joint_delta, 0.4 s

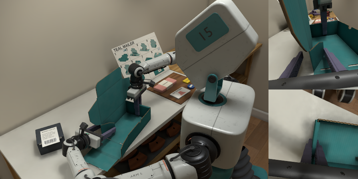R joints 103 32 -97 95 -79 89 -117, 471 -131 827, 0 0 -100, 0 100 0, 9. L joints 75 43 -87 73 -24 58 -91, 545 59 833, 0 -95 -31, -100 0 0, 70. Torso joints 204. Base. Camera -58 747 1606, 45 -72 -52, -86 -50 -5

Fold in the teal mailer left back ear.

R498500499500498498500491 L499499501496500502499460 B500500500
